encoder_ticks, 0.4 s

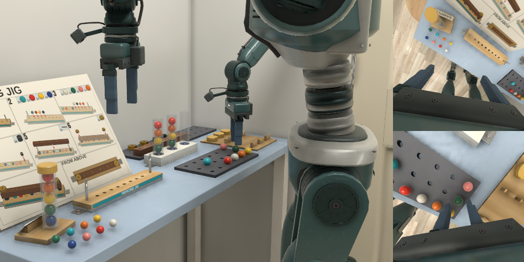R joints 22 91 -74 119 60 -46 18, 230 -417 49, 0 0 -100, 39 -92 0, 35. L joints 107 35 -115 114 -83 71 -105, 398 122 250, 0 0 -100, 0 -100 0, 110. Torso joints 507. Base. Camera 48 1101 431, 19 -95 -23, -98 -20 0
2301,3086,1209,3402,2729,1524,2250,35,3269,2446,742,3347,1108,2858,853,110,507,0,0,2048

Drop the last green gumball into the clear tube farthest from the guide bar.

2287,3051,1200,3363,2711,1541,2248,35,3269,2446,742,3347,1108,2857,853,110,507,0,0,2048
